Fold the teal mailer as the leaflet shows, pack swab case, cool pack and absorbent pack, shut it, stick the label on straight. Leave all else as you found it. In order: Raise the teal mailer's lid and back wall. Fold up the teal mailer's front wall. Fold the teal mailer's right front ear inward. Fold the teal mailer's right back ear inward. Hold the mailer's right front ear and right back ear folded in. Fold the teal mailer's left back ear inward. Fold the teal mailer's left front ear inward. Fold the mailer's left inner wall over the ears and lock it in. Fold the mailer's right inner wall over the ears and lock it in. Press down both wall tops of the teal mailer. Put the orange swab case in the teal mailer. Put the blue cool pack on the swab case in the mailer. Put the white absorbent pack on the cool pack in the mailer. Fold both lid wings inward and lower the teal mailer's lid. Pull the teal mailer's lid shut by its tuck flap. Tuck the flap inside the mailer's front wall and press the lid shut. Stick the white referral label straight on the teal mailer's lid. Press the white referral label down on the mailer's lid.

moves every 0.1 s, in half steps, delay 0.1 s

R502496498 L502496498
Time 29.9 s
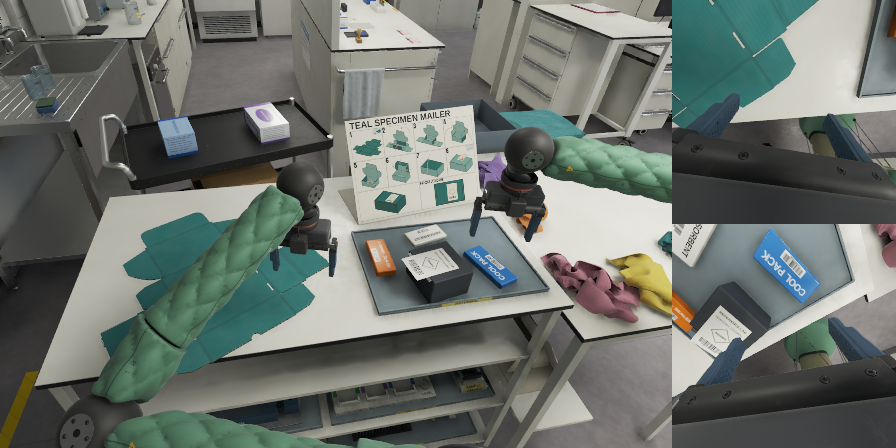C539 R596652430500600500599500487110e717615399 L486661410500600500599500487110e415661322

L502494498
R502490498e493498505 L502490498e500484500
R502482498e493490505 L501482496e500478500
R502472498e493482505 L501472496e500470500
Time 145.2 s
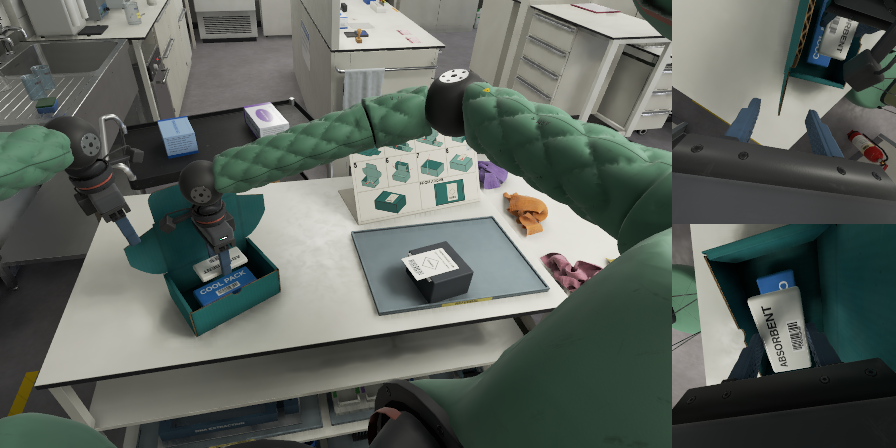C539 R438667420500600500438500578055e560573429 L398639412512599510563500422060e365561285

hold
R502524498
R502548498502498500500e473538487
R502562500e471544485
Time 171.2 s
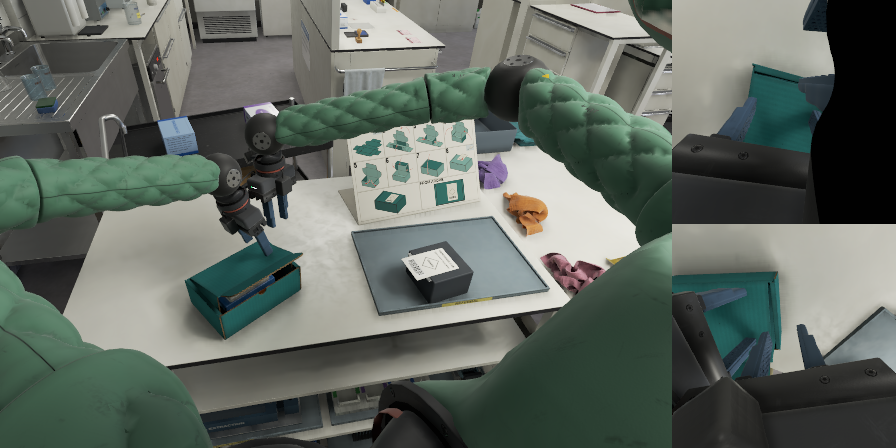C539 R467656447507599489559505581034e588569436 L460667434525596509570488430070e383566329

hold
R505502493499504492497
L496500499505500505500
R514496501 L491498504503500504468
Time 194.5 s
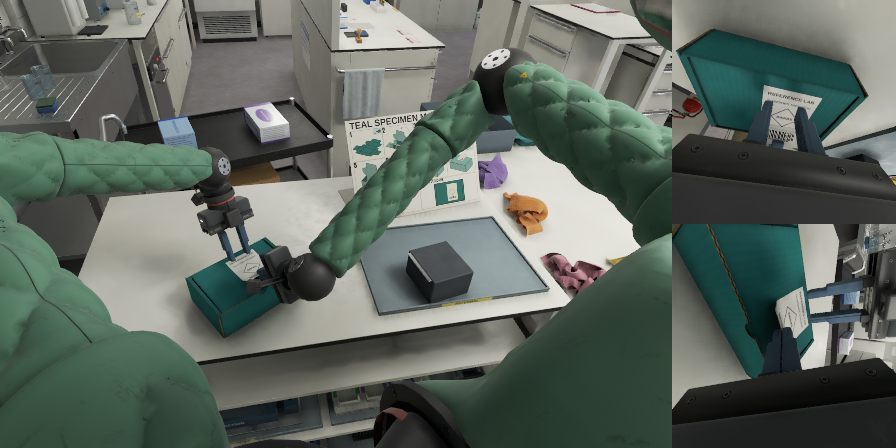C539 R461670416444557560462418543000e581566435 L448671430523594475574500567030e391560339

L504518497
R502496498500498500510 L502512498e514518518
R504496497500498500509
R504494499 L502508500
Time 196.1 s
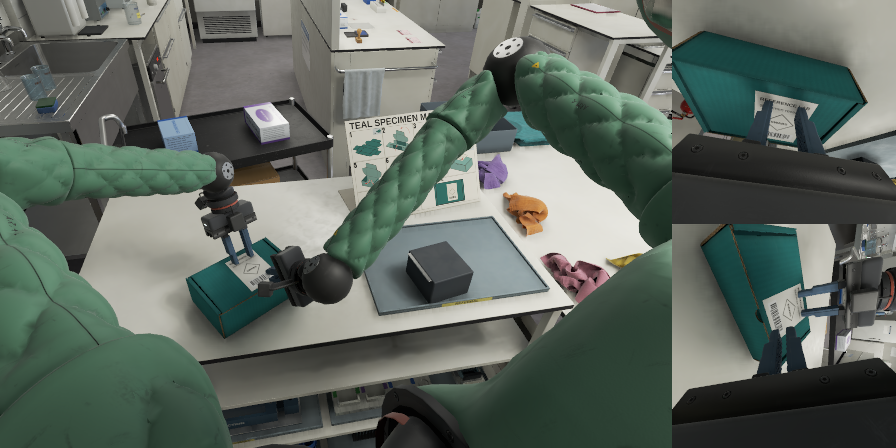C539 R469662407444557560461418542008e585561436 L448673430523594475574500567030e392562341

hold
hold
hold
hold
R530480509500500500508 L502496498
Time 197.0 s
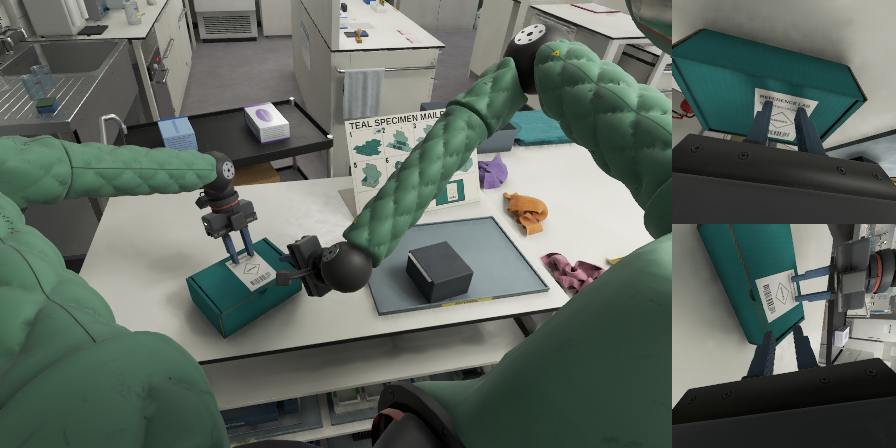C539 R478656411444558560461418543024e596555437 L450672429523594475574500567030e391561340

R569456520500500500508e606506500 L515508481
R568460526e609502498 L502510498
R564464527 L500512502
R542474517
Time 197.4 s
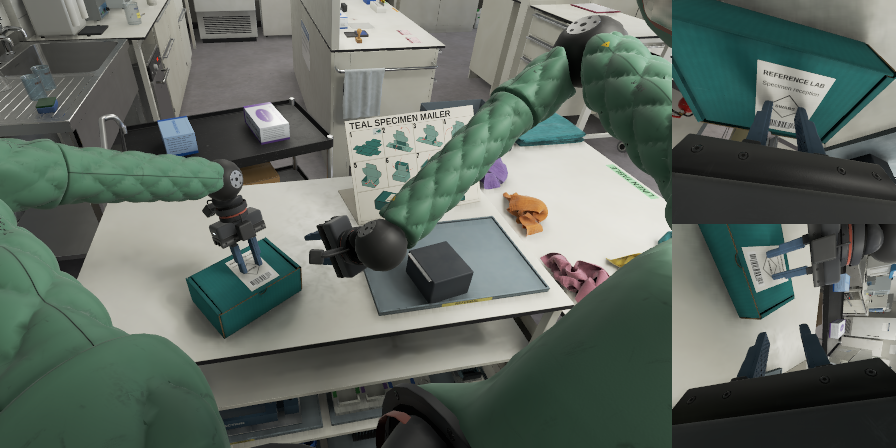C539 R493647415444557560462418543040e617552437 L454673423523594475574500567030e390560338

hold
L500498498
L503488495
L525488473e503498504
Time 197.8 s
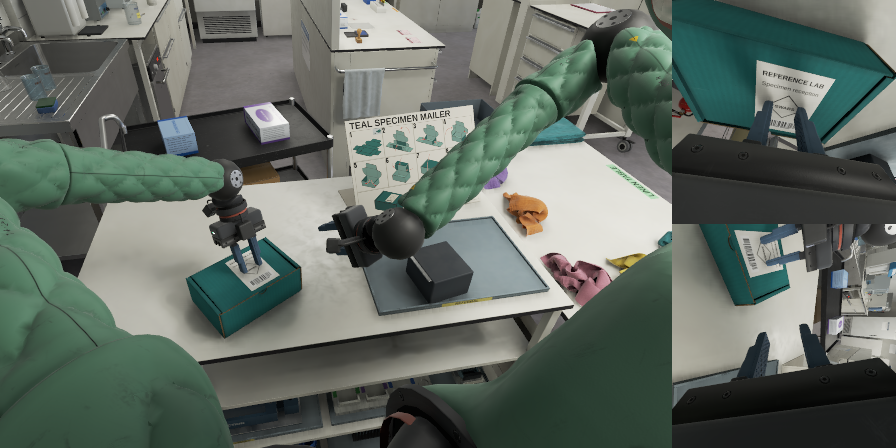C539 R498644417444557560461418543040e624550436 L454673424523594475574500567030e390561338

L544492453e500492498
L539500458
L517506481
L502510498
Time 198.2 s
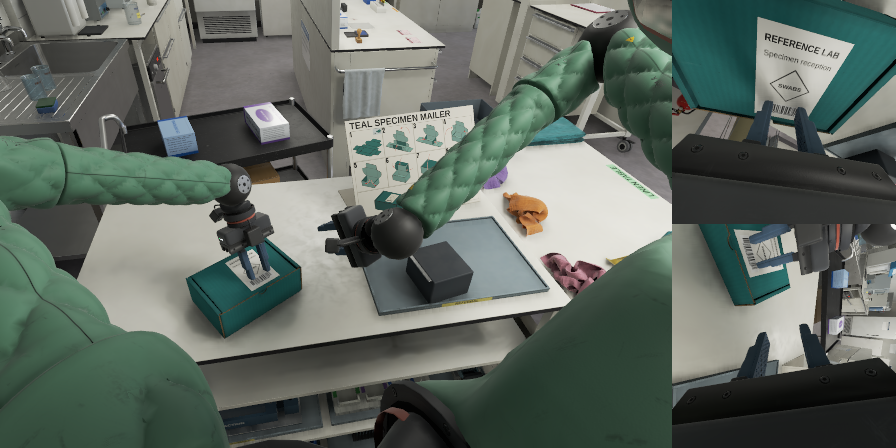C539 R498645417444557560461418543040e625550436 L460673417523594475574500567030e389558337

L498512500
hold
L500508500
hold
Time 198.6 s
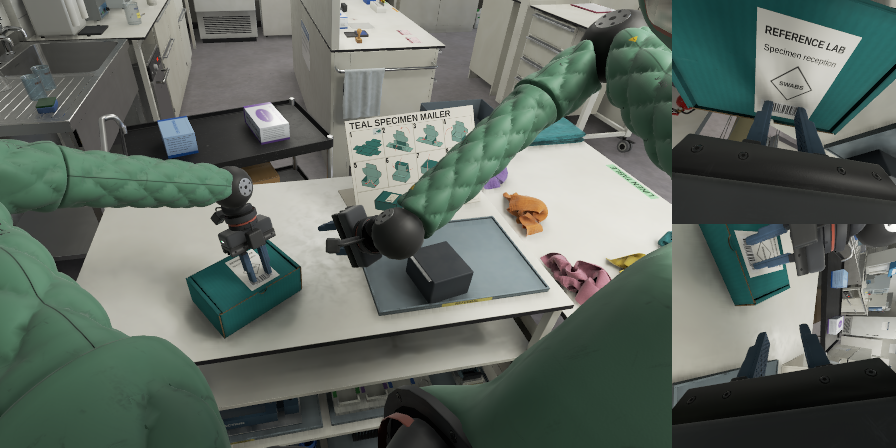C539 R498644417444557560462418543040e624550436 L461674417523594475574500567030e389559337

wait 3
R500498498
hold
R500498500
hold
hold
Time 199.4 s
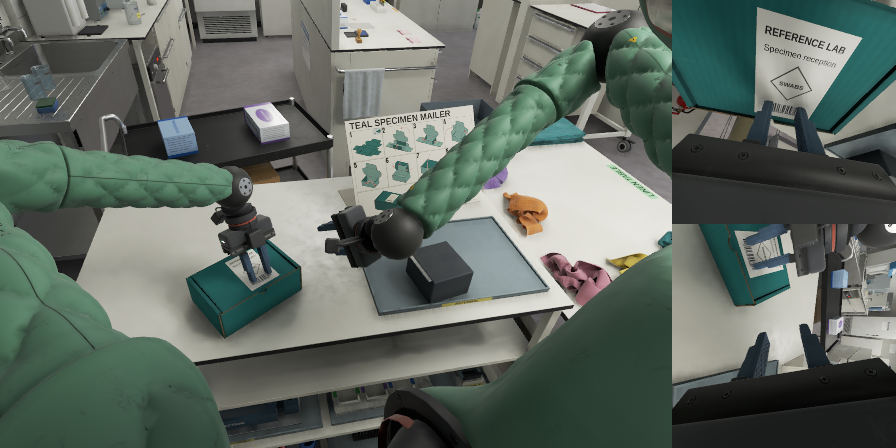C539 R498644417444557560462418543040e624550436 L461674417523594474574500567030e390559337

L500476498
L497442496502498502505e497474493
L479416486503500504500e485458474
L458414469505500505512e473454454
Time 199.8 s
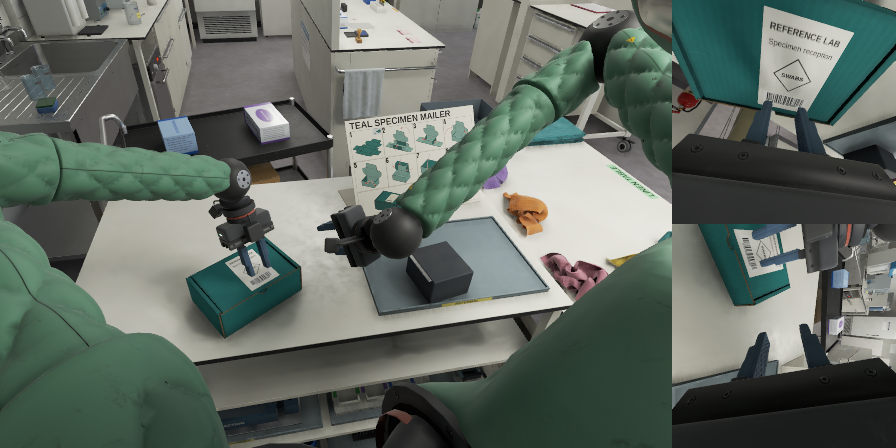C539 R497645418444558560461418543040e624550436 L460667417523594475574500568035e389556336

L430422454507500507500e461460432
R501496494 L415436447510500508508e459466424
L404444445510500508500e457472414
L404446447508500509509e461476414
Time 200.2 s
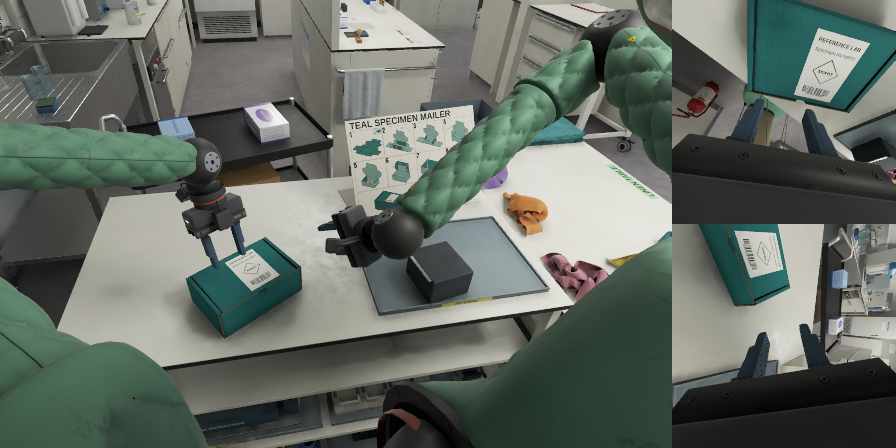C539 R498644417444557560462418542040e624550436 L445652408518597481574500567051e380545320

L404446447508500509500e466484415
L413450449508500509500e463512411
L447466467505500507500e475524446
L481486485e492522487
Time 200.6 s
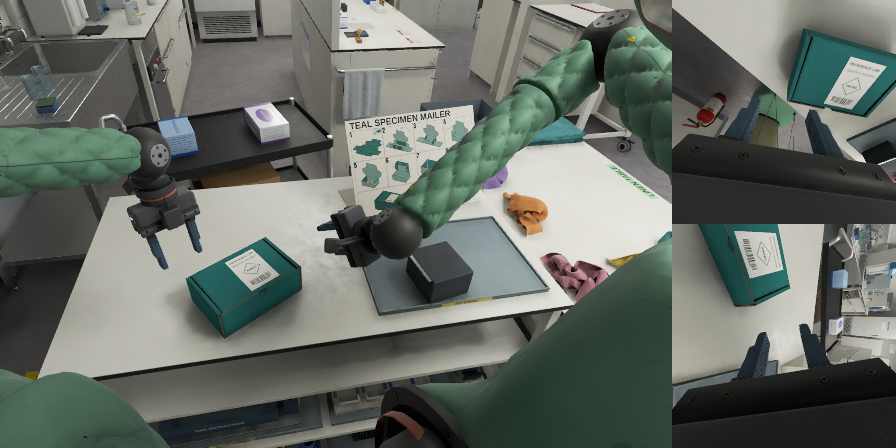C539 R497644417444557560461418543040e624550436 L426642398512598487574500568060e371542298

hold
hold
hold
hold
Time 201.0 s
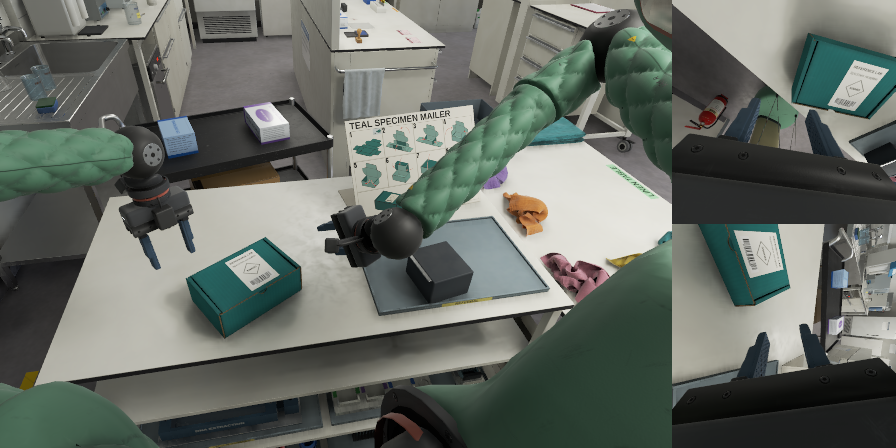C539 R497645418444557560461418543040e625550436 L425642397511599487574500568060e369544295

hold
hold
hold
hold
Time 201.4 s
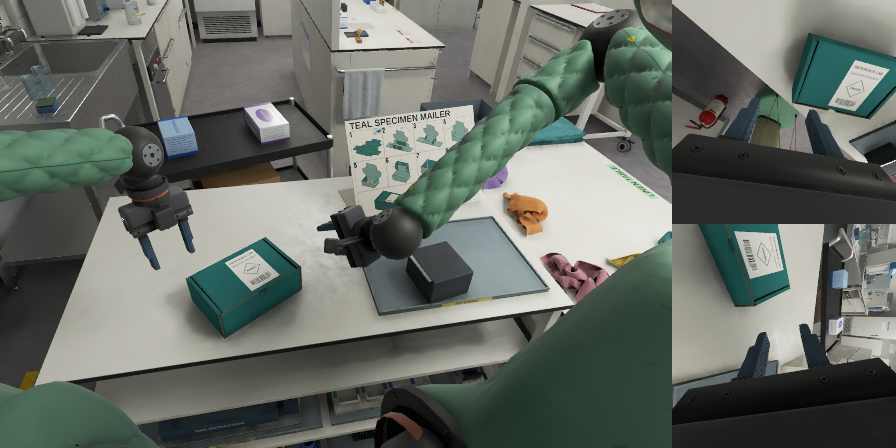C539 R497644417444557560461418543040e624550436 L424641397511599487574500568060e369544295

hold
hold
hold
hold
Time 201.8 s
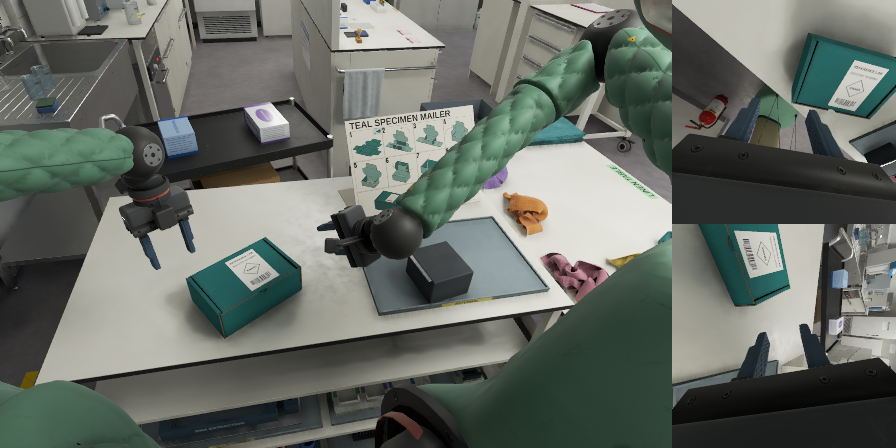C539 R497645417444557560461418543040e624550436 L425642397511599487574500568060e369544295

hold
hold
hold
hold
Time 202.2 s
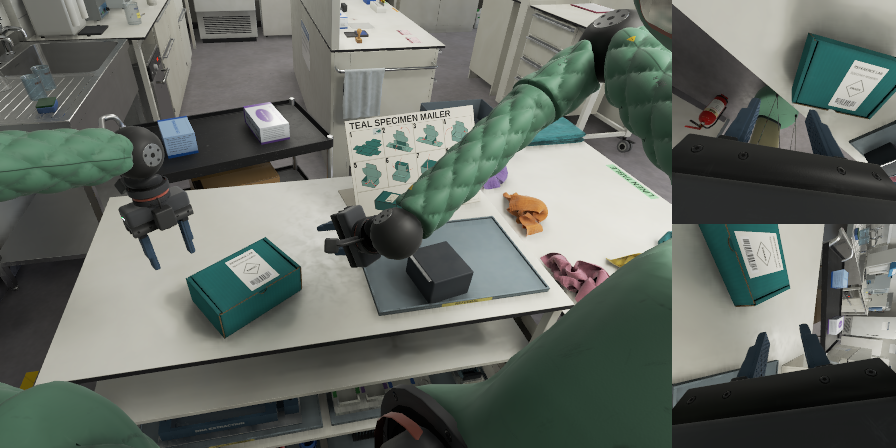C539 R497644417444557560461418543040e624550436 L425642397511599487574500568060e369544295

done
